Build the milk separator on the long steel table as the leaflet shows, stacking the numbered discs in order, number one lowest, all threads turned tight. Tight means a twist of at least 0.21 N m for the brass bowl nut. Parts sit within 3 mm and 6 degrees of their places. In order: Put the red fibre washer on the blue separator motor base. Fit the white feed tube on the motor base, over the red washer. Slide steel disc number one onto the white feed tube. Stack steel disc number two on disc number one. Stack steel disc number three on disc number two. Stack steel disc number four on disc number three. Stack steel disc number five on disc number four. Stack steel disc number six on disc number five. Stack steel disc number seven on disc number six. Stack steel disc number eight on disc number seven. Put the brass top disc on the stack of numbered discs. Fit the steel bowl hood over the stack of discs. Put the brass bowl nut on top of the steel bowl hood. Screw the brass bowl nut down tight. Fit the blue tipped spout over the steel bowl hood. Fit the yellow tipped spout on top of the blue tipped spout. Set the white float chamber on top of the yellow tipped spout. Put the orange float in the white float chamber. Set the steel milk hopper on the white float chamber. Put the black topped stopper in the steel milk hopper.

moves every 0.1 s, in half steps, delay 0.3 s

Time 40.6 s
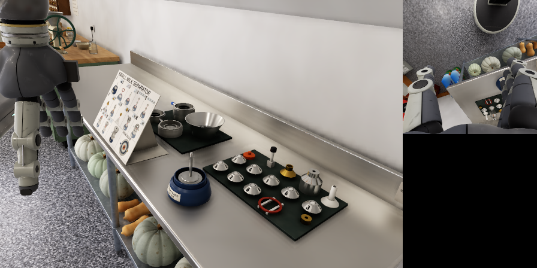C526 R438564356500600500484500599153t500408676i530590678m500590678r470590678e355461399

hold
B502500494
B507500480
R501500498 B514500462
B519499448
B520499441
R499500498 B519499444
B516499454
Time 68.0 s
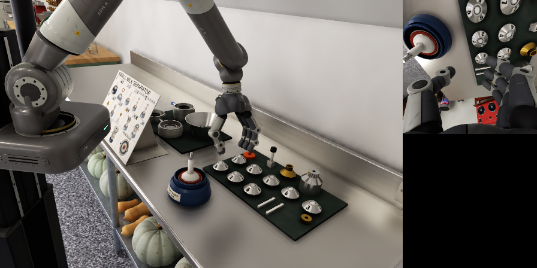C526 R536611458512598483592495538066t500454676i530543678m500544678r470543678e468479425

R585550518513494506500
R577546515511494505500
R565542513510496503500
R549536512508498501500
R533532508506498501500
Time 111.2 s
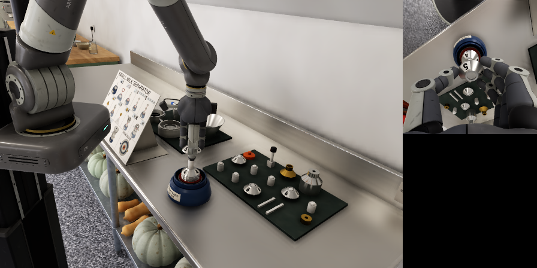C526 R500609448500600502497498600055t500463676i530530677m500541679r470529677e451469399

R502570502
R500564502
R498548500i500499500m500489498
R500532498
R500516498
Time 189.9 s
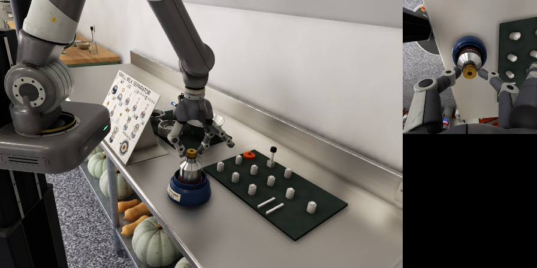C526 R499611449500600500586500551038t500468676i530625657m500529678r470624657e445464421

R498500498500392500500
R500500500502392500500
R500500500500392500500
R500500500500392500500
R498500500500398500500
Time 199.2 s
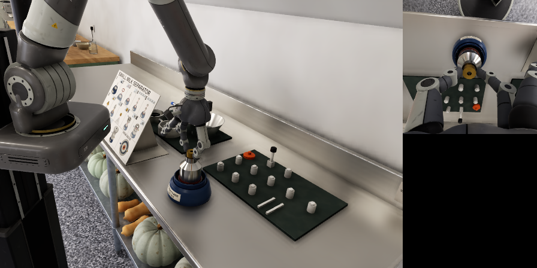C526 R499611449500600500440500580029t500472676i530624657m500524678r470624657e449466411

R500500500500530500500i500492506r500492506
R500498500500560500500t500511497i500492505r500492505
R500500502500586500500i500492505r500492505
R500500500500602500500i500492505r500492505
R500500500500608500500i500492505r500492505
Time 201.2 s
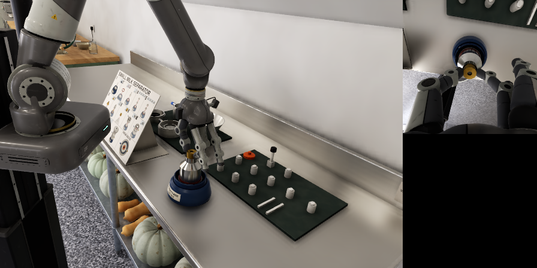C526 R500612449500600500566500425026t500474675i530599675m500523677r470598675e443464428

R496500500500602500500
R496500500500604500500
R496500500500606500500
R496500500500608502500
R498500502500602502500
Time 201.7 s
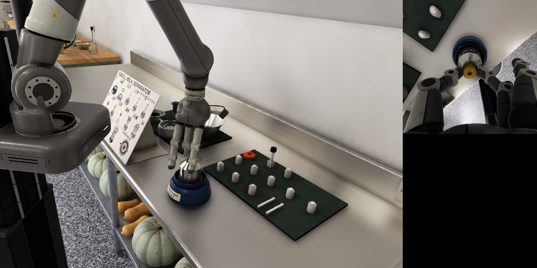C526 R500612449500600500464500407026t500474675i530599675m500523677r470598675e441464432

R498500502500584500500
R498500502500560500500
R498500500500530500500
hold
hold
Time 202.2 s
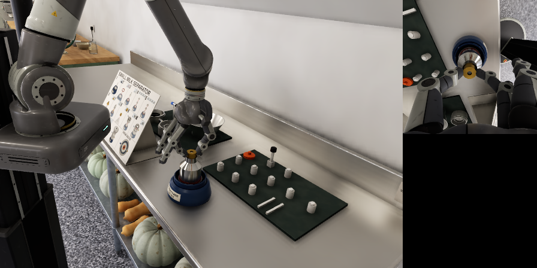C526 R499612449500600500406500466026t500474676i530599675m500523677r470598675e439465437

Rt500513496m500482494r500501499
Rt500523491i500501499m500468485r500502498
Rt500532485m500455474
R500500496498510500500t500533485i500499500m500455474r500498500
R500500496498522500500t500533484i500497501m500454474r500497502e494502517
R498500496500530500500i500496502r500496502
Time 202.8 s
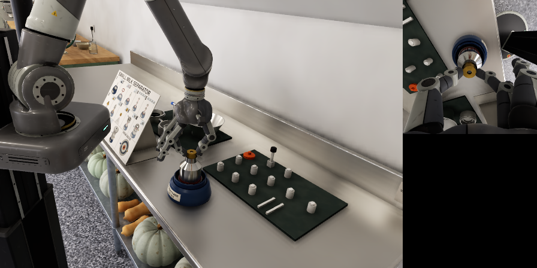C526 R499612450500600500402500478025t500474676i530599675m500522677r470599675e439465438

R499500494500530500500e491506529
R499500492500530500500i500498501e485510545
R499500492500530500500e482512550
R499500492500522500500e488508535
hold
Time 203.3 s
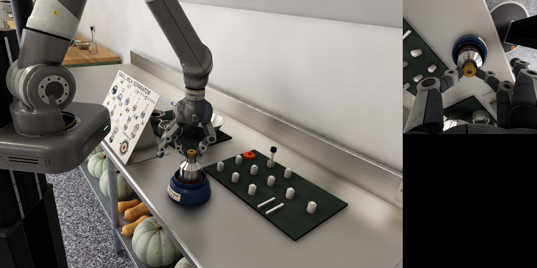C526 R499612450500600500400500501024t500475675i530596676m500521677r470595676e437466443

hold
hold
hold
R497500492498514500500e491508523
R497500492498526500500e485516547
R497500492498530500500e482520556
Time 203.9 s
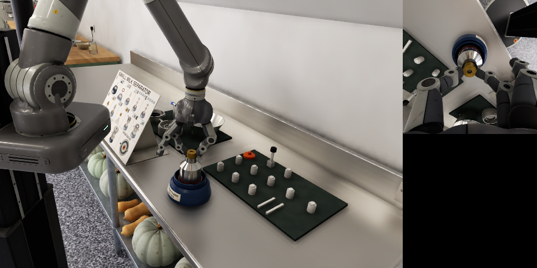C526 R499612450500600501401500513023t500475675i530595676m500521677r470595676e435467450

R497500490500530500500e484522557
R497500490500520500500e488516535
hold
hold
hold
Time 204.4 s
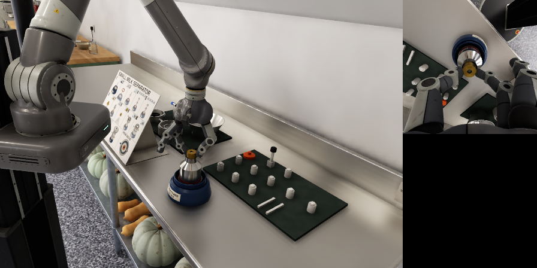C526 R500612450500600500405500532024t500475675i530595676m500521677r470595676e432471461

hold
Rt500522492i500499500m500460480r500499500
Rt500506502i500498501m500486497r500498501
Rt500473509i500497501m500522508r500497501
Rt500444504i500497501m500548507r500497501
R500502496t500440498i500497501m500566499r500497501
Rt500454493m500549494
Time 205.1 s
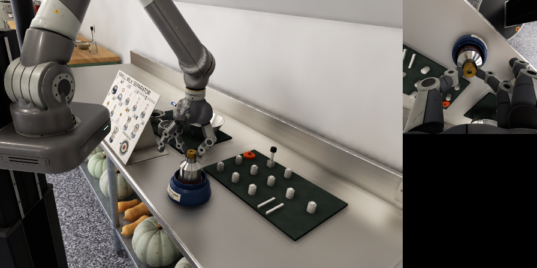C526 R499612450500600500406500535025t500473676i530594677m500521677r470594676e431472462

Rm500527494
Rt500489496m500511497
Rt500494497
R501488508500494500500t500505498i500491500m500492499r500490500e487500509
R501468524498484498500t500510499i500487500m500488499r500487500e464500518
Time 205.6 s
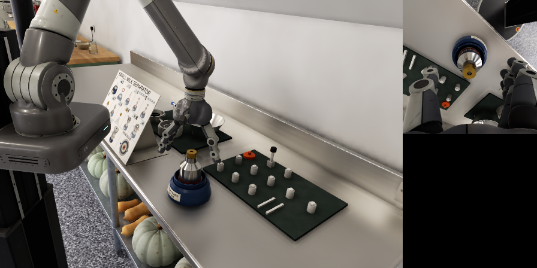C526 R499612449500600500407500536150t500413678i530591678m500586680r470591678e431472462

R500468552494464497500t500511499i500488500m500490499r500488500e449512539
R501488583492442495500t500508500i500496500m500497499r500495500e451526557
R505506601491430493500t500501500i500497500m500497500r500497500
R506510605491428493500t500500499
R504508603491426493500t500501500r500499500
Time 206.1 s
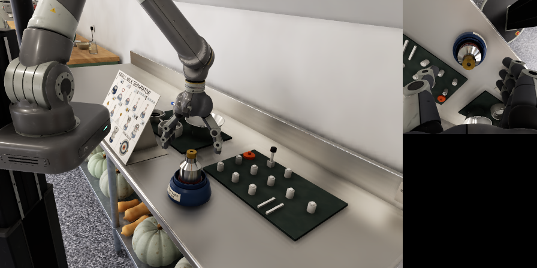C526 R499607455501600498402502522138t500418676i530578678m500579678r470578678e424473467

R502506603491426493500i500498500m500498500r500498500
R502508605493426493500t500508502i500495501m500494501r500495501
R502510603493428493500t500502500i500499500m500499500r500499500e503506506
R503508601495428493500i500501500m500501500r500502500e506506505
R501506601497426494500t500498499e505508509
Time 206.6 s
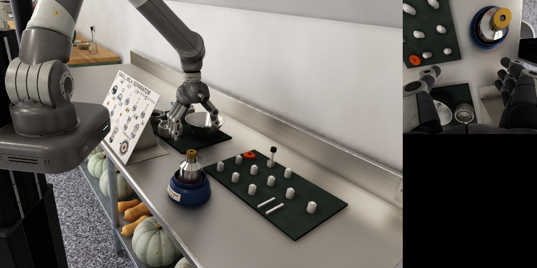C526 R501608483511599493412506454132t500421676i530575678m500576678r470575678e417478476

R498508602497426492500r500502500e507508509
R497508602497428492500
R495508600499428492500
R493508600503426492500
R491508600503426492500
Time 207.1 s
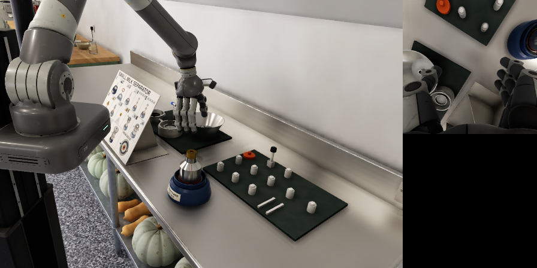C526 R501611512521598498464505407129t500423676i530575678m500575678r470575678e418481479

R489508597505428491500
R487508599507426491500
R487506597507426493500
R487508597509428493500
R483508597511428493500
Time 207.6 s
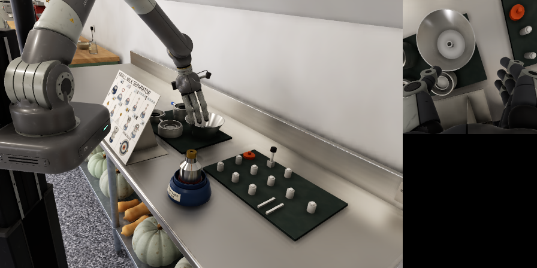C526 R499613541525596514534505406130t500423676i530575678m500575678r470576678e425484481

R483508597513426495500
R481508596513426495500
R483508597513428495500
R481508598512426497500
R481508596512428497500
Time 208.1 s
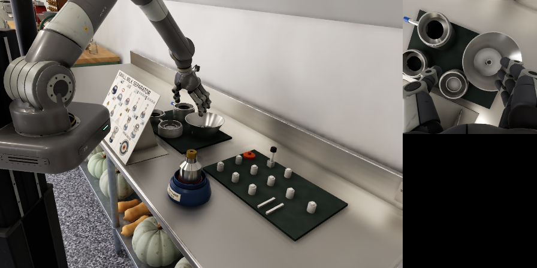C526 R494616569514593535588505452130t500423676i530575678m500575678r470576678e442490480

R486508589512434497500
R487510581510442497500
R488520569508450499500
R490530557508458499500
R494538536506474499500
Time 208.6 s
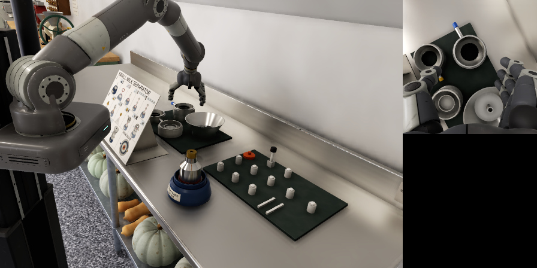C526 R488618596490589545598502519130t500423676i530575678m500575678r470576678e461510484

R496538516504488500500
R497530506502496500500
R500520502
hold
hold
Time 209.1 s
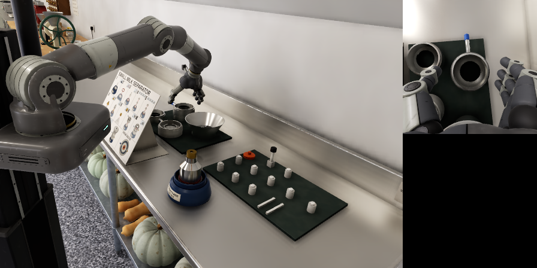C526 R486625609476587544587499549130t500423676i530575678m500575678r470576678e464534493

hold
R500500500
hold
hold
hold
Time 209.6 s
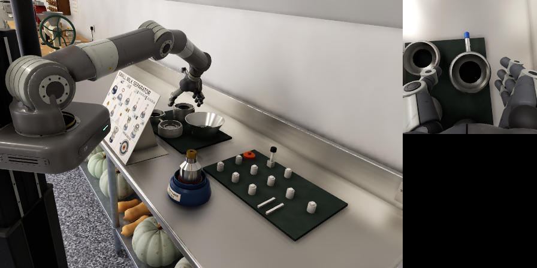C526 R485628609476587544587499550130t500423676i530575678m500575678r470576678e464537493

R502520500
R504542502500504500500
R502548502
R502536500
R500526498
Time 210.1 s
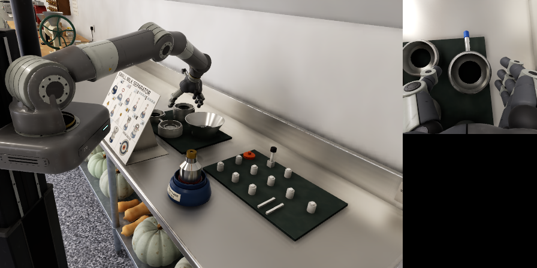C526 R486630609476587544587499550130t500423676i530575678m500575678r470576678e464538494

R500518500
R500512500
hold
hold
hold
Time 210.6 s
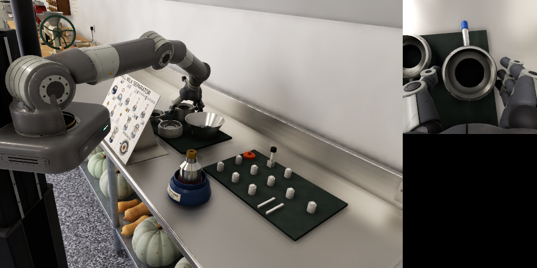C526 R486640610477587544587499548130t500423676i530575678m500575678r470576678e464545495

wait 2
Rt500510500i500492500m500492500r500492500
Rt500513500i500489500m500489500r500488500
Ri500489500m500489500r500489500
Rt500507500i500489500m500489500r500489500
Rt500498501i500501500m500499500r500501500
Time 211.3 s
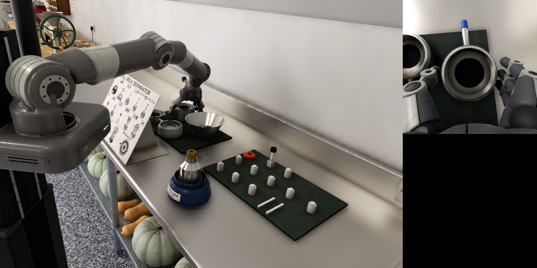C526 R486640610477587544588499548127t500424676i530574678m500574678r470574678e464545495

Rt500506502i500499501m500496501r500499501
Rt500516502i500496501m500493501r500496501
Rt500517501m500492501r500493501
R500482498t500519499i500489499m500485500r500489499
R500448498t500518499m500483500
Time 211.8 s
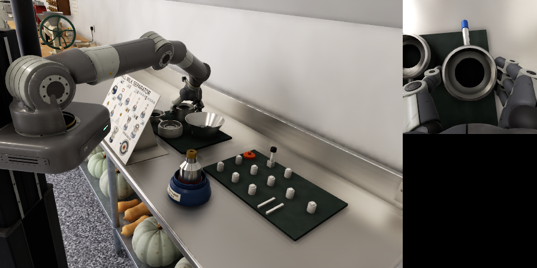C526 R486640610477587544588499548112t500431676i530564679m500566678r470564678e464545495

R503416490t500518499i500489499
R505400476i500491500r500491500
R509400459t500520500
R513410439500500500500
R517428421
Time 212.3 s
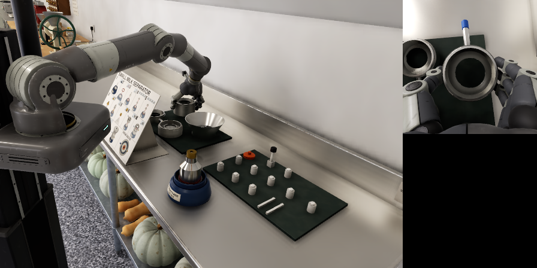C526 R486630609477587544588499548109t500434676i530560678m500565678r470560678e464537493

R521446406
R522466398
R524478394500500502500
R524486392
R524488390498500502500
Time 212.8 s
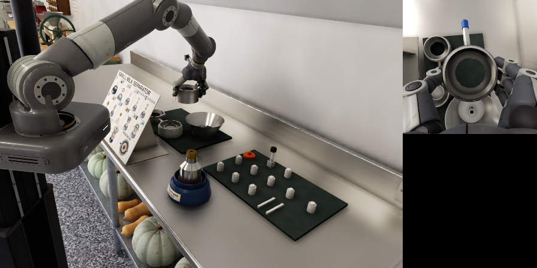C526 R490608591478586545588497548109t500434676i530560678m500565678r470560678e468509477

R523488390498502502500
R520488392
R518488391
R516486391
R514488391
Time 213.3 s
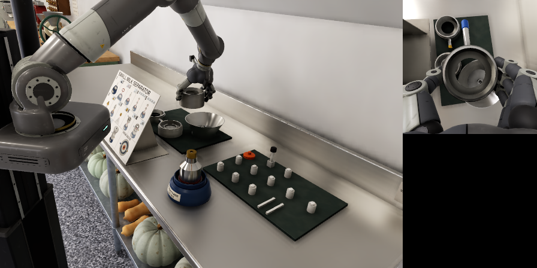C526 R497604562478586546589498546108t500434676i530560678m500565678r470560678e472493455

R512488391498500502500
R510488390
R508486390500500502500
R506488390500502500500
R504488390
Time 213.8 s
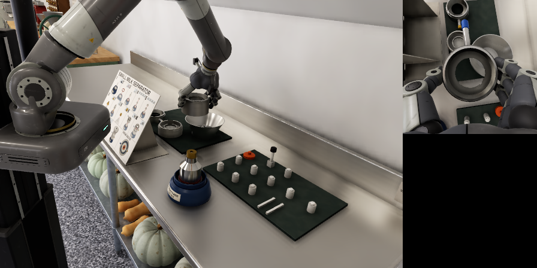C526 R501601532479587545589498546108t500434676i530560678m500565678r470560678e470482435

R500488389
R498486391
R496488391500500502500
R494488389e458478465
R494488389
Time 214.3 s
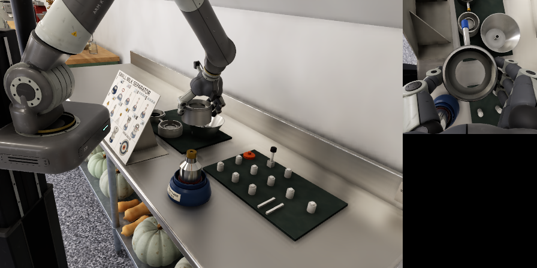C526 R502597501480587546589497545108t500434676i530560678m500565678r470560678e462473418

R496486391498502502500
R496488391
R496490393
R497504405500500502500
R496528425
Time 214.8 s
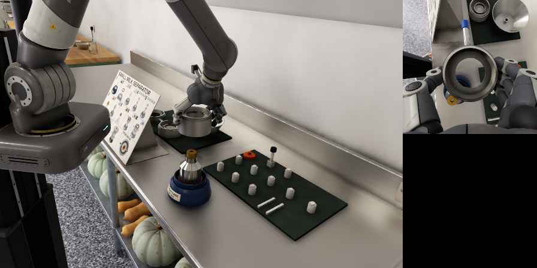C526 R501594471480587546590497544108t500434676i530560678m500565678r470560678e449467407

R499546454
R502550480
R500542496
R498528500
R500514498
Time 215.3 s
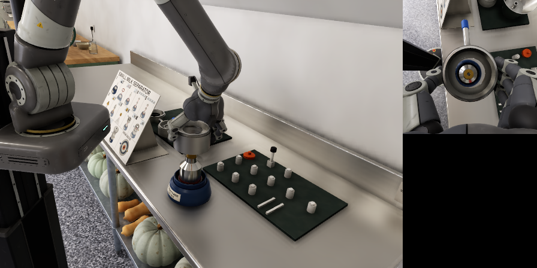C526 R500598449480586546590498543108t500434676i530560678m500565678r470560678e448467400

hold
R500500500
hold
hold
hold
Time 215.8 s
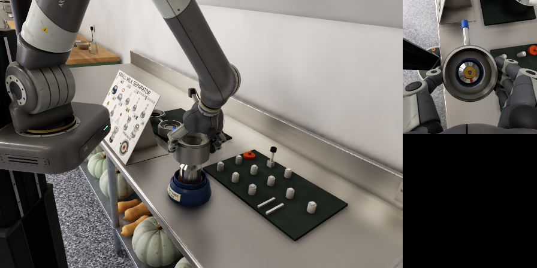C526 R500605448479586546590498543108t500434676i530560678m500565678r470560678e453470398

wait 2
R500502500498500500500
R502512498496500500500
R500536498
R500562500
R500572500
